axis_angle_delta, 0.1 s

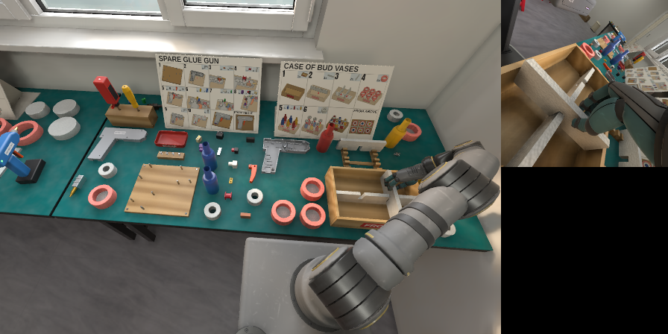R 400 -295 86, 0 2 -100, 0 100 2, 7, tips 13 29 105, 18 49 105, 3 49 106. Base. Head 4 57. Camera 9 163 771, 54 4 -84, 7 -100 0

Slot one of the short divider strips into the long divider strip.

position: 0.0 0.1 -0.1; gripper: 0.0; thumb: 0.0 1.2 -0.4; index: -0.1 -0.7 -0.2; middle: 0.0 -0.5 -0.2
base: 0.0 0.0 0.0
